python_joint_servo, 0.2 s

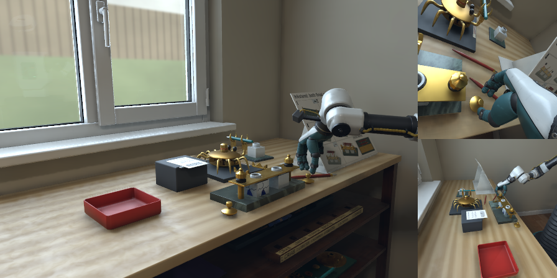R joints -2 44 104 9 -81 69, 410 -516 50, 0 0 -100, 52 -85 0, 30, tips 15 25 124, 24 69 125, 6 69 125, -10 40 65, -22 40 58. Torso joints 318. Base. Camera 384 495 317, 32 -93 -18, -95 -32 -2
arm.servo_j([-0.032, 0.767, 1.814, 0.163, -1.416, 1.208])
arm.gripper.move(0.030)
arm.move_thumb(0.015, 0.025, 0.124)
arm.move_index(0.024, 0.069, 0.125)
arm.move_middle(0.006, 0.069, 0.125)
arm.move_ring(-0.010, 0.040, 0.065)
arm.move_little(-0.022, 0.040, 0.058)
torso.move(0.318)
base.move(0.000, 0.000, 0.000)

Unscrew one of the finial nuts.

arm.servo_j([0.014, 0.780, 1.835, 0.174, -1.511, 1.244])
arm.move_thumb(0.015, 0.024, 0.124)
arm.move_index(0.024, 0.070, 0.125)
arm.move_middle(0.006, 0.070, 0.125)
